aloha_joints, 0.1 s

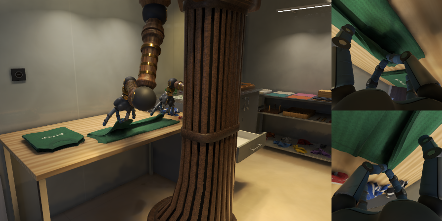R joints -10 -14 11 115 3 -77 5, 544 -268 864, 41 0 -91, 91 -9 41, 0, tips 0 -11 177, 115 0 177, 0 6 174, -115 0 177. L joints -51 -36 28 132 3 -77 32, 438 234 913, 44 0 -90, -90 -1 -44, 0, tips 0 11 176, 116 0 177, 0 -8 174, -115 0 177. Torso joints 549. Base. Camera -822 1088 1319, 68 -70 -22, -71 -70 0
[-0.895, -0.624, 0.487, 2.301, 0.045, -1.337, 0.550, 0.00, 0.000, 0.011, 0.176, 0.116, 0.000, 0.177, 0.000, -0.008, 0.174, -0.115, 0.000, 0.177, -0.172, -0.246, 0.198, 2.005, 0.052, -1.335, 0.079, 0.00, 0.000, -0.011, 0.177, 0.115, 0.000, 0.177, 0.000, 0.006, 0.174, -0.115, 0.000, 0.177, 0.549, 0.000, 0.000, 0.000]

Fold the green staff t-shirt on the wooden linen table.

[-0.868, -0.672, 0.417, 2.281, -0.011, -1.244, 0.594, 0.00, 0.000, -0.015, 0.157, 0.116, 0.000, 0.177, 0.000, 0.026, 0.145, -0.116, 0.000, 0.177, -0.175, -0.282, 0.198, 2.010, 0.062, -1.271, 0.056, 0.00, 0.000, 0.015, 0.157, 0.116, 0.000, 0.177, 0.000, -0.028, 0.145, -0.116, 0.000, 0.177, 0.549, 0.000, 0.000, 0.000]
